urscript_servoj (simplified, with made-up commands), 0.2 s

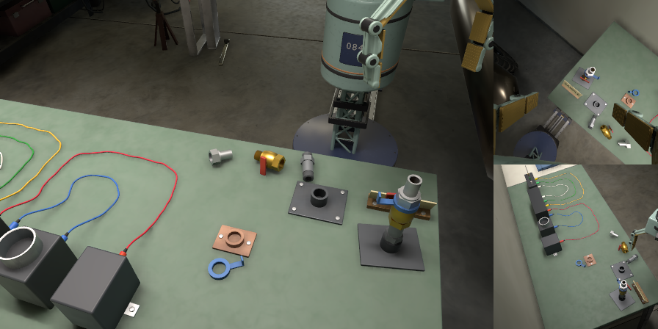R joints -9 25 106 4 37 153, 784 137 314, 19 8 -98, 54 -84 4, 176. Torso joints 144. Base. Camera 1398 53 680, -65 -26 -71, -32 95 -6
servoj([-0.1601, 0.4363, 1.8577, 0.0747, 0.6453, 2.6663])
rq_move(0)
set_torso([0.144])
set_base([0.000, 0.000, 0.0000])

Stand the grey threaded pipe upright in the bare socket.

servoj([-0.1474, 0.4424, 1.8565, 0.1031, 0.6505, 2.5900])
rq_move(58)
set_base([0.000, 0.000, -0.0001])
